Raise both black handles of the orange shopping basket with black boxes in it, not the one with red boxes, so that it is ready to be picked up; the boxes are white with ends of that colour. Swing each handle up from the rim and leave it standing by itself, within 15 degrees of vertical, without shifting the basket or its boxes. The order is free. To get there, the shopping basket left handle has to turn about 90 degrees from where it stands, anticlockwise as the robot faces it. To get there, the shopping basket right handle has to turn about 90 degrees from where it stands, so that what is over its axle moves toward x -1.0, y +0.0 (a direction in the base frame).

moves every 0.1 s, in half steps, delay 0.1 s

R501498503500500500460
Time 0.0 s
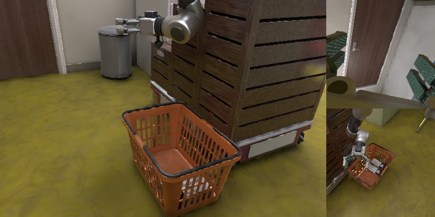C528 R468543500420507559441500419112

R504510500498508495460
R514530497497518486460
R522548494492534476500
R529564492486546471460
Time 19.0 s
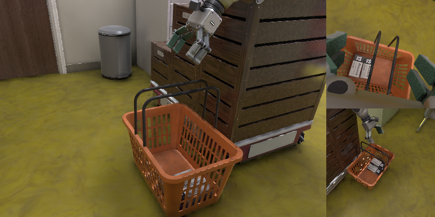C528 R515553437445580474457500590112

hold
hold
hold
hold
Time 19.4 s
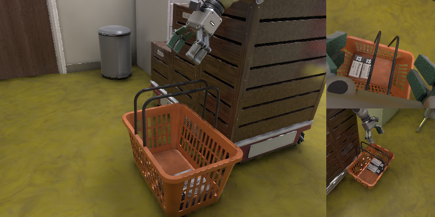C528 R515553437445580474457500590112

hold
hold
hold
hold
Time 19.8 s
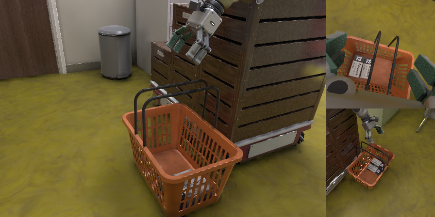C528 R515553437445580474457500590112

done
